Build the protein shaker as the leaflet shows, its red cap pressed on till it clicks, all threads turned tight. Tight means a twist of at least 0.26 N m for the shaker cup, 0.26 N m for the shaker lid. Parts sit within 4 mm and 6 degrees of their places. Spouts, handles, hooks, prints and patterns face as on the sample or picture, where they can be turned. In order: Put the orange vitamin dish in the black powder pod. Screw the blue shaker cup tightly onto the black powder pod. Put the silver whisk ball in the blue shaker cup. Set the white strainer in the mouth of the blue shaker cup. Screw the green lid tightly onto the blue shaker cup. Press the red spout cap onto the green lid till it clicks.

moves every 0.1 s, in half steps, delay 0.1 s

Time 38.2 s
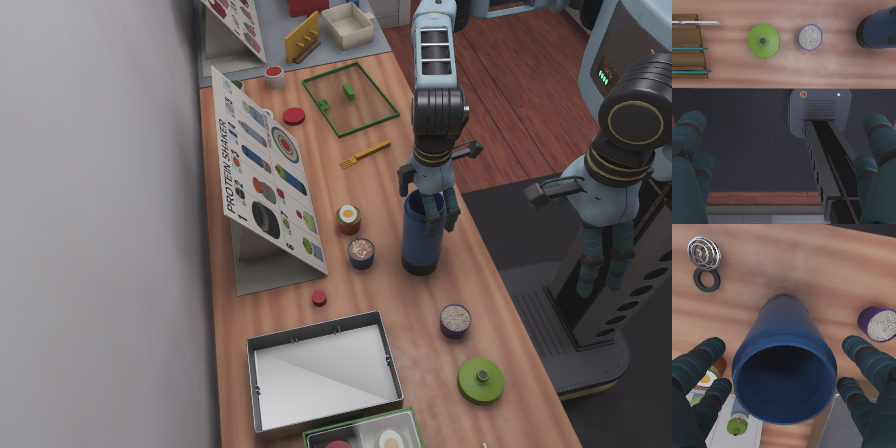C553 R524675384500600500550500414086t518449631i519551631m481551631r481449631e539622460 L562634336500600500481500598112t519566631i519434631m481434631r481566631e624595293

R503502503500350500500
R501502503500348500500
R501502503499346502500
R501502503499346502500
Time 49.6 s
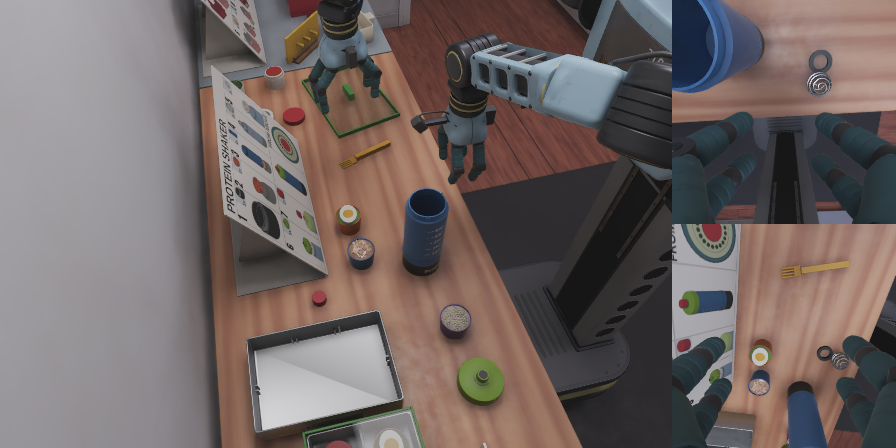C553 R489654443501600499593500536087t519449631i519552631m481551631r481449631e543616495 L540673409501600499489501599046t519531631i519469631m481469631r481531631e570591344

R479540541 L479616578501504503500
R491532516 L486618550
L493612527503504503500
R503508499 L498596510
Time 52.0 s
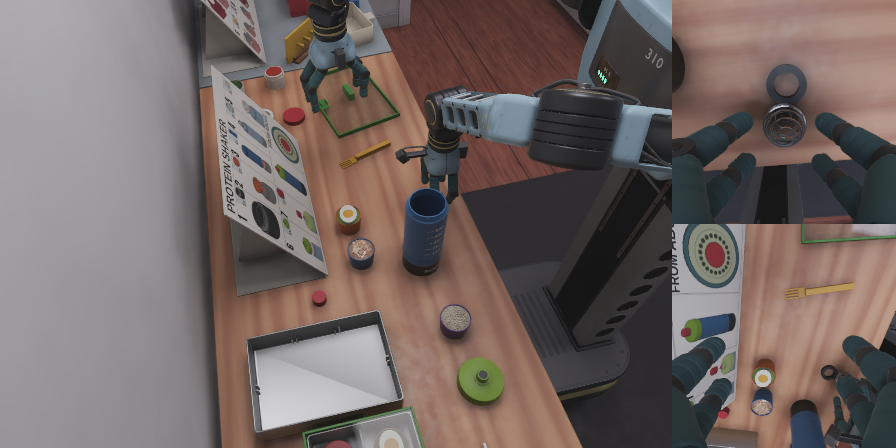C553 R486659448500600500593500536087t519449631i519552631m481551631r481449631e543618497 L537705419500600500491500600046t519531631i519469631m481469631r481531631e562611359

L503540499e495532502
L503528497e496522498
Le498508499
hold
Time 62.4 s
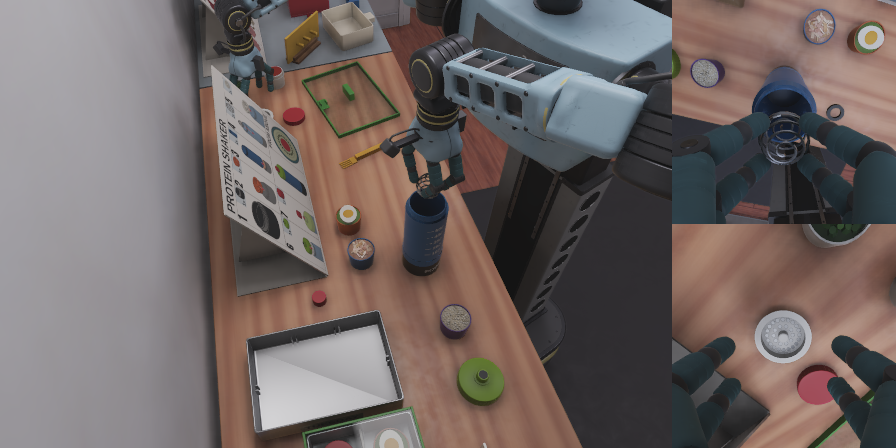C553 R431702501501600500553500585071t519456631i519543631m481544631r481456631e505625525 L525656384500600500458501591021t519519631i519482631m481482631r481519631e573582322

hold
hold
Li501505499m501506498r501494498
hold
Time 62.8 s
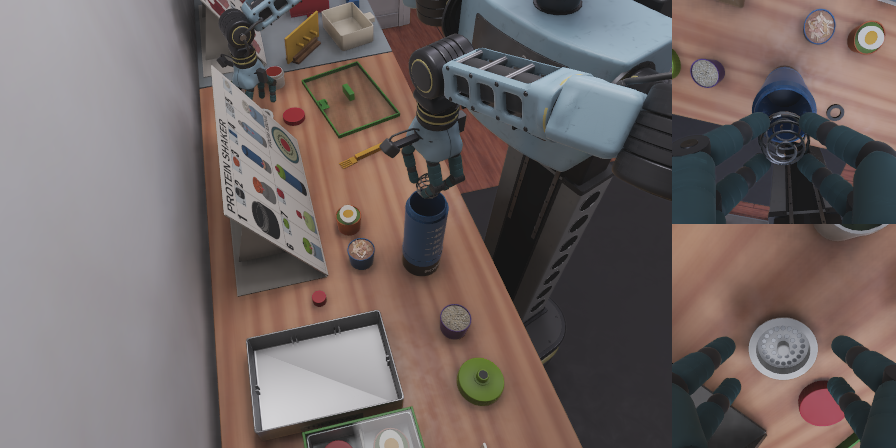C553 R431707501501600500552500586071t519456631i519543631m481544631r481456631e504625524 L525656384500600500458501591021t519519631i519482631m481482631r481519631e573582322

hold
hold
R505516498 L505516498502500501500
R507534499 L507530499
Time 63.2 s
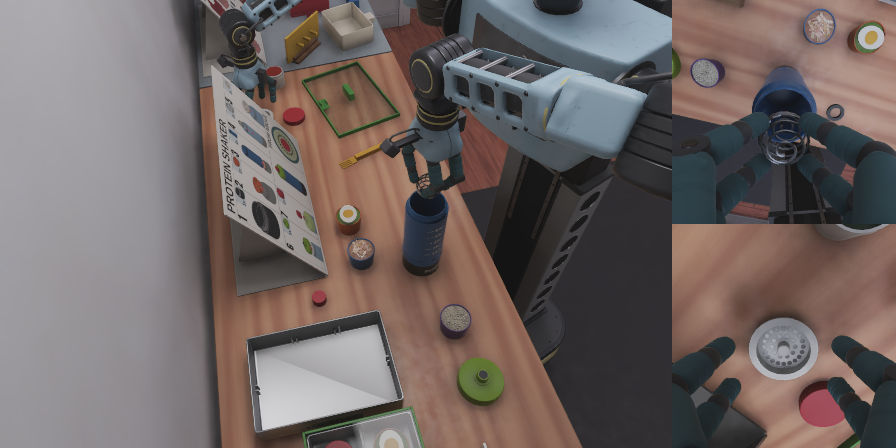C553 R431707501501600500552500586071t519456631i519543631m481544631r481456631e504625524 L525656384500600500458501591021t519519631i519481631m481482631r481519631e573582322

R507544499 L507544499
R507544499501500503500 L505548498
R507532499 L505544498
L505536498
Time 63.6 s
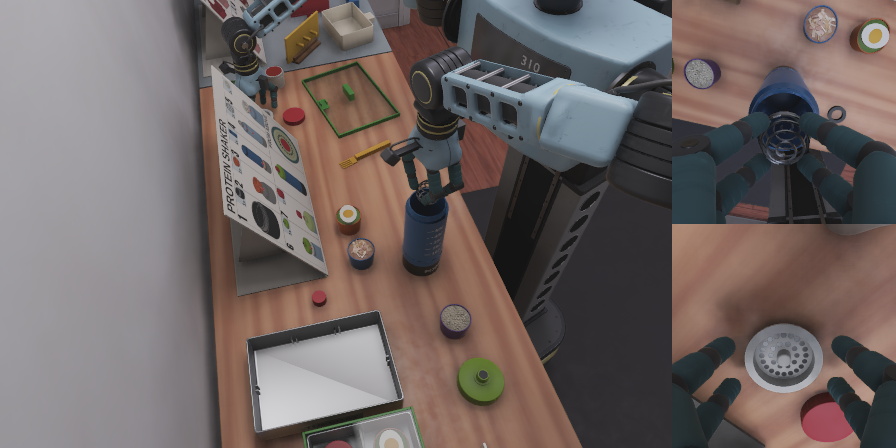C553 R431713501500600500552500586071t519456631i519543631m481544631r481456631e502626523 L525662384500600500458500591021t519519631i519481631m481482631r481519631e571585322

L505524498
R509502499500500500500
hold
hold
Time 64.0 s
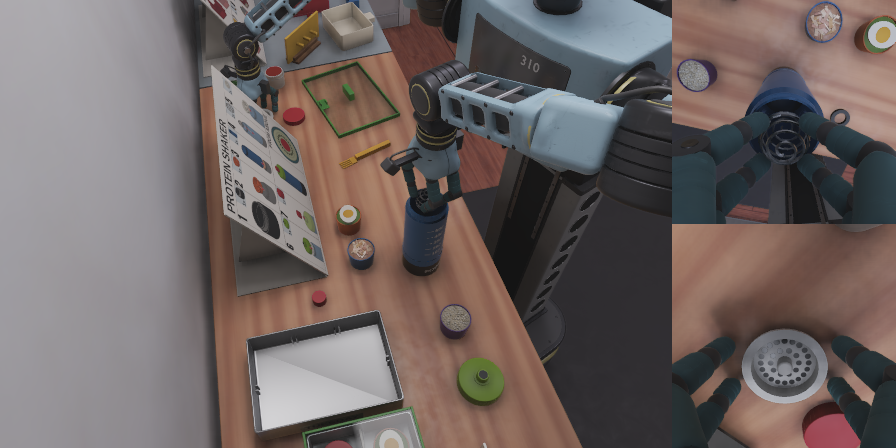C553 R431715501500600500552500586071t519456631i519543631m481544631r481456631e502626523 L525666384500600500458500591021t519519631i519481631m481482631r481519631e570585322

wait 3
L505502498
L507502499
hold
Li501506498m501506497r501494498
L505502498i501506498m501506497r501494498
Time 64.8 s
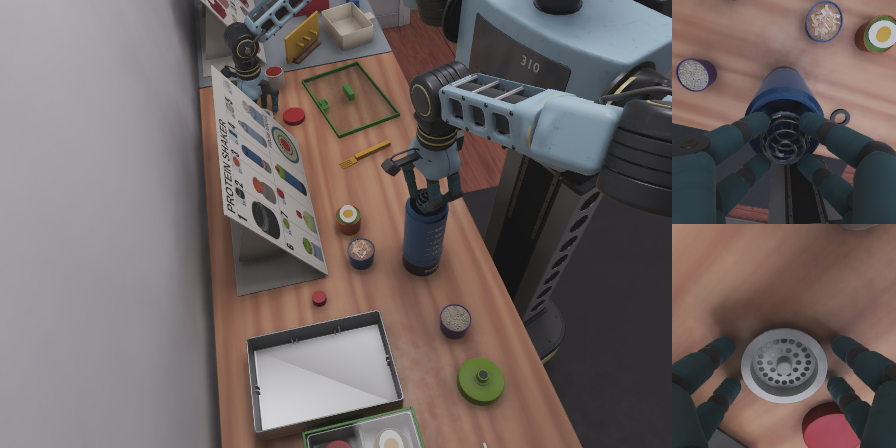C553 R432715501500600500552500586071t519456631i519543631m481544631r481456631e502626523 L525666384500600500458500591021t519519631i519481631m481482631r481519631e570585322

Li501506498m501506498r501494498
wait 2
Rt500505500i500495500m500496500r500505500 Lt500499499i501503499m501503499r501497499
Lt500501500i500501500m500500499r500501500
Rt500505500m500496500r500505500 Lt500502500i500498500m500498500r500502500
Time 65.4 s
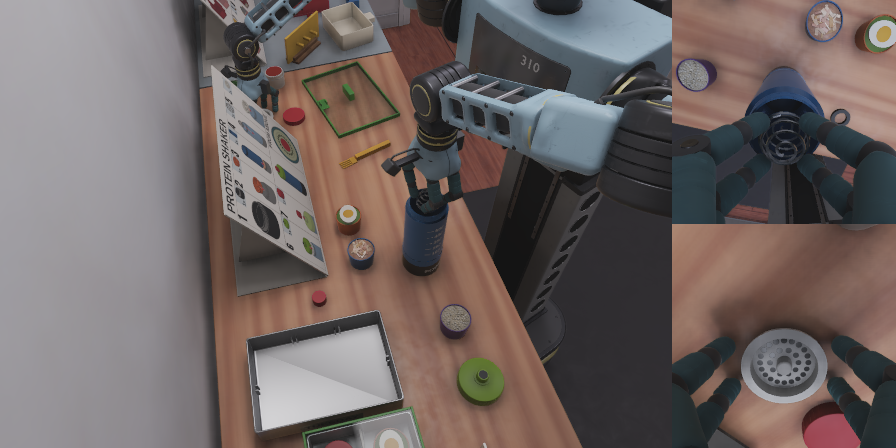C553 R432715501500600500552500586067t519459631i519541631m481542631r481458631e502626523 L525666384500600500458500591022t519519630i519481631m481482630r481519631e570586322

Rt500505500i500495500m500495500r500505500 Lt500504500i500496500m500496500r500504500
Rt500505500i500495500r500505500 Lt500508500i500490500m500491501r500508500
Rt500505500i500495500m500495500r500505500
Rt500505500i500495500m500495500r500505500 Li500494500
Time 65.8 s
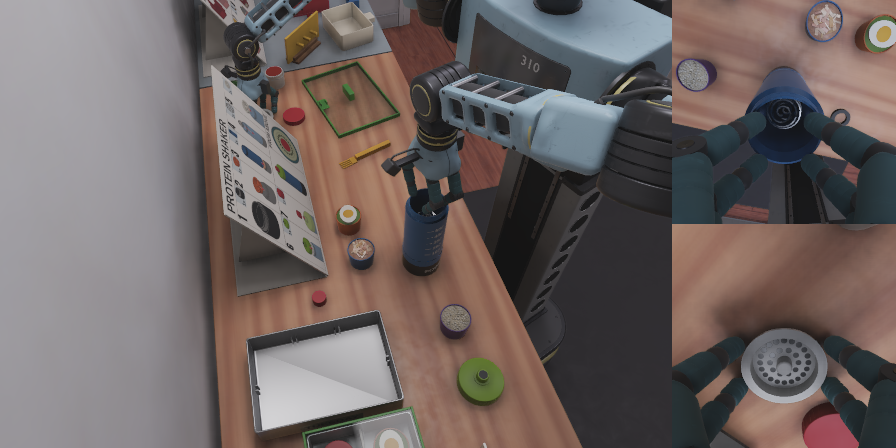C553 R432715501500600500552500586055t519465631i519536631m481537631r481464631e502626523 L525666384500600500458500591034t519525631i519475631m481476630r481525631e570586322

Rt500505500i500500499m500495500r500500499 Li500498500
Rt500502499i500496499m500496499r500504499
Rt500504499i500492499m500493499r500508499 Lm500499500
hold
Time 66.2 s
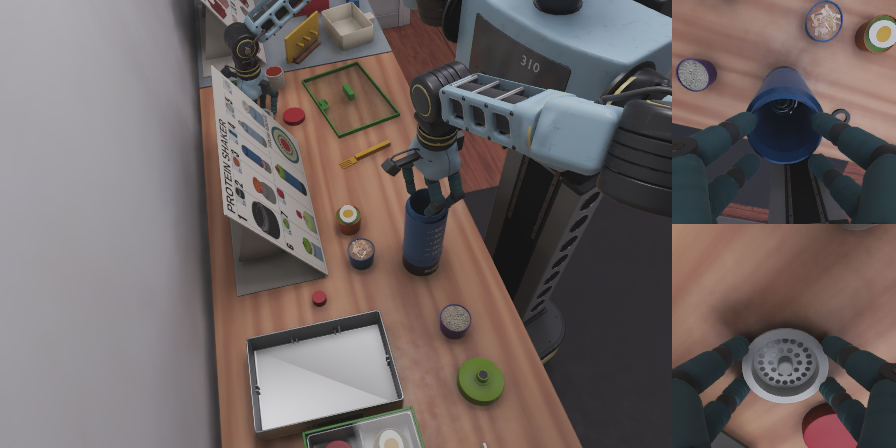C553 R432715501500600500552500586052t519467631i519535631m481536631r481465631e502626523 L525666384500600500458500591040t519528631i519472631m481473631r481528631e570586322

hold
R507480499r500506500 L505484498t500507500i500494500m500493500r500506500
R507460499 L505466493t500518500i500482500m500481500r500518500
R505432498 L510448476t500520500i500479500m500479500r500521500
